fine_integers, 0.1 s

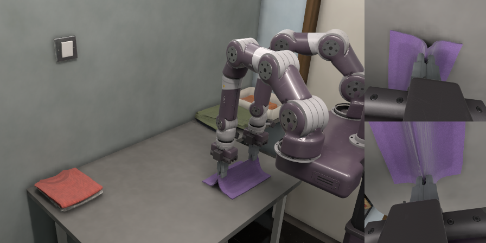R 378 -100 851, 0 0 -100, 100 -3 0, 4. L 388 94 852, 1 0 -100, 100 -3 1, 5. Base. Camera -354 1119 1667, 62 -66 -43, -72 -69 2
37797,-9990,85146,-22533,-21863,6,405,38833,9438,85236,22431,21859,80,509,0,0,0

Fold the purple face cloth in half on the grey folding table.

37482,-10053,87367,-22521,-21856,53,0,38528,9472,87357,22453,21892,53,639,-1,19,0
